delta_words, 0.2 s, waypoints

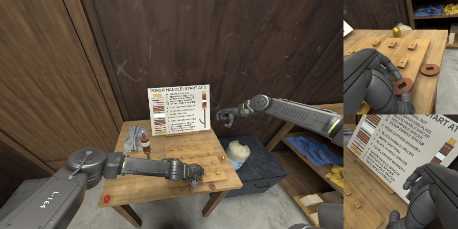R 263 420 448, -31 94 -16, -45 0 89, 26, tips 13 13 91, 13 66 92, 5 37 62, -8 34 56, -18 33 50. L 140 605 240, 36 90 -26, -62 2 -78, 13, tips 15 -19 91, 15 -53 92, 5 -37 57, -8 -34 52, -18 -33 47. Base. Camera 622, 0 62 78, 100 0 0

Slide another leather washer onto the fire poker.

R right 0 open 1t500500500m500500500r500500500l500500500 L up 44 near 1 ccw 2 close 1t499501498i501505498m500500499r500500498l500500498 B500500500
